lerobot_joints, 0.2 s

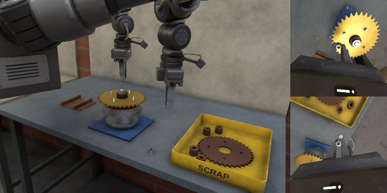R joints 115 42 -120 128 -69 7 -157, 428 -285 183, 0 0 -100, -51 -86 0, 16. L joints 109 2 -108 107 -68 13 149, 445 16 191, 1 0 -100, -71 -70 -1, 16. Torso joints 750. Base. Camera -54 -786 471, 57 74 -36, 80 -60 3
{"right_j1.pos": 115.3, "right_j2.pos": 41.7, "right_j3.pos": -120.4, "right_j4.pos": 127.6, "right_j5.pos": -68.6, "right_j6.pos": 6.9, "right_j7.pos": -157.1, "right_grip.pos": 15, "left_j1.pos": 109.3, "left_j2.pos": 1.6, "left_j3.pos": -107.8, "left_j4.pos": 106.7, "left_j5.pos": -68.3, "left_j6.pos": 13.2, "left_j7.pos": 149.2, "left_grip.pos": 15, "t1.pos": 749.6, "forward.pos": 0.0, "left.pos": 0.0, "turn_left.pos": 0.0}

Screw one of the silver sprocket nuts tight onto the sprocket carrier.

{"right_j1.pos": 115.1, "right_j2.pos": 41.7, "right_j3.pos": -120.5, "right_j4.pos": 127.6, "right_j5.pos": -68.6, "right_j6.pos": 6.7, "right_j7.pos": -156.9, "right_grip.pos": 0, "left_j1.pos": 109.3, "left_j2.pos": 0.5, "left_j3.pos": -105.8, "left_j4.pos": 113.9, "left_j5.pos": -68.1, "left_j6.pos": 11.4, "left_j7.pos": 155.6, "left_grip.pos": 0, "t1.pos": 750.5, "forward.pos": 0.0, "left.pos": 0.0, "turn_left.pos": 0.0}
